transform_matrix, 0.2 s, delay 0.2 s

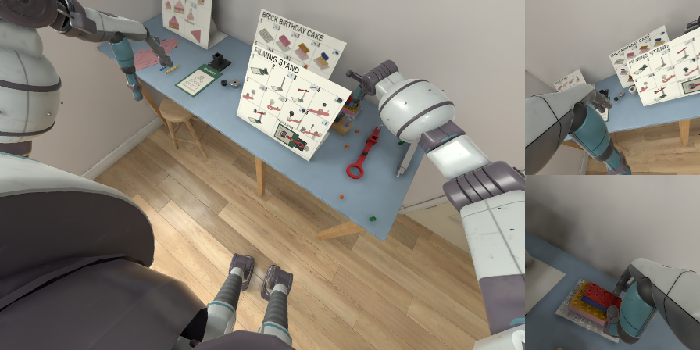R 930 -194 49, 4 8 -100, 94 -35 1, 12, tips 24 35 132, 26 80 135, 9 56 79. L 493 449 346, 0 0 -100, -100 0 0, 119, tips 21 14 152, 30 -130 154, 6 -130 154. Base. Camera 163 19 678, 39 13 -91, 31 -95 0
right matrix: 0.345 0.938 0.037 0.930 0.934 -0.347 0.083 -0.194 0.091 0.006 -0.996 0.049; gripper: 0.012; thumb: 0.024 0.035 0.132; index: 0.026 0.080 0.135; middle: 0.009 0.056 0.079
left matrix: 0.000 -1.000 -0.001 0.493 -1.000 0.000 -0.001 0.449 0.001 0.001 -1.000 0.346; gripper: 0.119; thumb: 0.021 0.014 0.152; index: 0.030 -0.130 0.154; middle: 0.006 -0.130 0.154
base: 0.000 0.000 0.000

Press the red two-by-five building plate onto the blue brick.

right matrix: 0.344 0.938 0.035 0.929 0.935 -0.346 0.080 -0.194 0.087 0.005 -0.996 0.059; gripper: 0.000; thumb: 0.024 0.040 0.131; index: 0.027 0.075 0.133; middle: 0.009 0.055 0.082
left matrix: 0.000 -1.000 -0.002 0.493 -1.000 0.000 -0.001 0.449 0.001 0.002 -1.000 0.347
